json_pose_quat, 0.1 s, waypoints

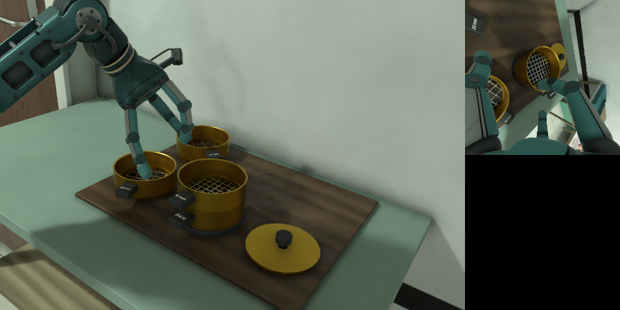R 464 -250 135, 12 -71 -69, -76 -51 39, 105, tips 0 -95 148, 0 0 145, -75 44 152. Base. Camera -45 -641 442, 77 45 -46, 53 -85 7
{"arm": {"position": [0.464, -0.250, 0.135], "rotation": [0.327, 0.843, -0.369, 0.216], "gripper": 0.105, "thumb": [0.000, -0.095, 0.148], "index": [0.000, 0.000, 0.145], "middle": [-0.075, 0.044, 0.152]}, "base": [0.000, 0.000, 0.000]}

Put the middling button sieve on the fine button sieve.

{"arm": {"position": [0.468, -0.209, 0.132], "rotation": [0.260, 0.909, -0.180, 0.271], "thumb": [0.000, -0.096, 0.148], "middle": [-0.075, 0.043, 0.152]}, "base": [0.000, 0.000, -0.001]}
